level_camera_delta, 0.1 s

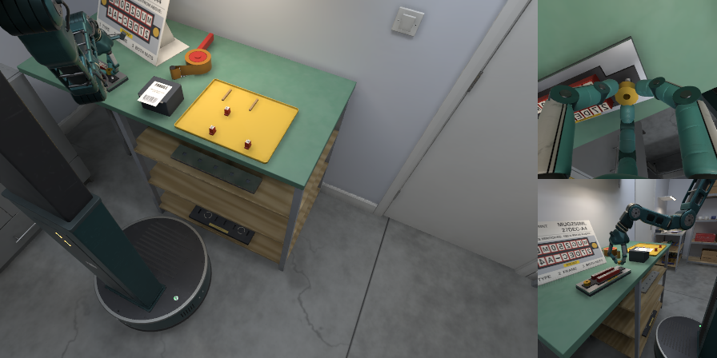R -580 870 1089, -1 100 0, 3 0 -100, 23, tips 0 -21 152, 17 10 151, -17 10 151. Base. Camera 1836, 4 82 56, 100 -5 0

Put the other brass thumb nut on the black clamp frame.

R501501500500499500485t500505498i495496498m506497498 B500500500
